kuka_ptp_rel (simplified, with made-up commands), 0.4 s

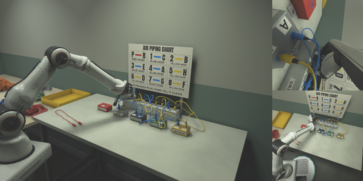R joints 35 38 89 -61 -35 -7, 800 -398 96, 62 -61 -49, 70 71 1, 0, tips 25 51 154, 26 79 157, 9 64 89, -14 62 79, -31 59 72. Torso joints 471. Base. Camera -599 -744 596, 93 22 -30, 24 -97 1

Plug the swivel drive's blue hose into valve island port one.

PTP_REL {A1 0.00, A2 0.30, A3 -0.09, A4 0.35, A5 -0.08, A6 -0.37}
SET_thumb({thumb_x 1.0, thumb_y 3.9, thumb_z -2.2})
SET_index({index_x 0.8, index_y -3.6, index_z -2.5})
SET_little({little_x -0.2, little_y 0.1, little_z 1.2})
